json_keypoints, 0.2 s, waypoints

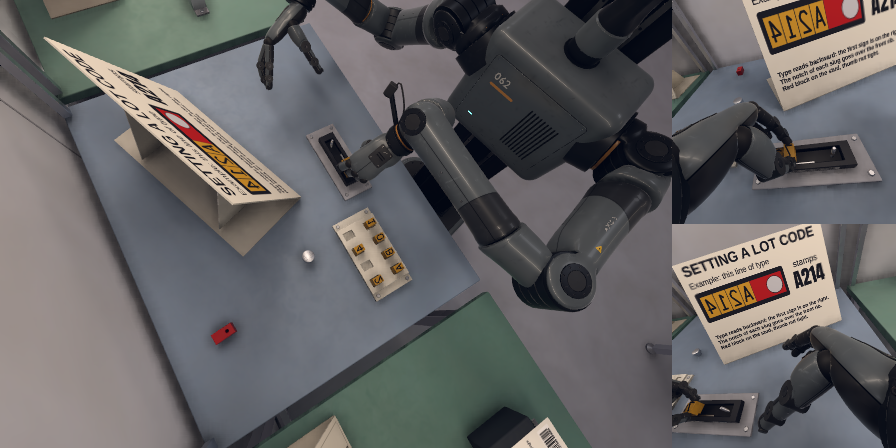R 374 -412 118, 22 70 -68, 88 -44 -16, 96, tips 17 -13 122, 29 106 123, 6 107 125, -18 107 121. L 400 -189 54, -5 -39 -92, -99 -6 8, 7, tips 17 -31 123, 25 -62 125, 6 -45 64, -14 -43 57. Base. Camera 713 -14 715, -27 -13 -95, -72 69 11
{"right": {"points": [347.3, -495.3, 199.7, 323.0, -386.1, 127.2, 425.4, -437.3, 108.6], "thumb": [16.9, -12.7, 121.9], "index": [29.1, 106.0, 123.5], "middle": [5.6, 107.0, 124.6], "ring": [-18.0, 106.8, 121.1]}, "left": {"points": [406.4, -141.8, 164.7, 386.7, -189.5, 55.6, 413.1, -187.9, 53.4], "thumb": [16.6, -30.5, 123.3], "index": [24.9, -62.3, 124.6], "middle": [5.6, -44.8, 63.6], "ring": [-13.6, -43.0, 56.5]}, "base": [0.0, 0.0, 0.000]}

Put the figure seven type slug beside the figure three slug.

{"right": {"points": [347.2, -494.9, 199.9, 322.9, -385.8, 127.3, 425.3, -437.0, 108.8], "thumb": [16.8, -12.7, 121.9]}, "left": {"points": [407.6, -139.8, 163.0, 390.6, -187.8, 53.9, 410.5, -186.5, 52.0], "thumb": [19.7, -44.8, 119.2], "index": [23.9, -48.7, 120.1], "middle": [5.6, -44.3, 64.2], "ring": [-13.5, -43.1, 56.6]}}
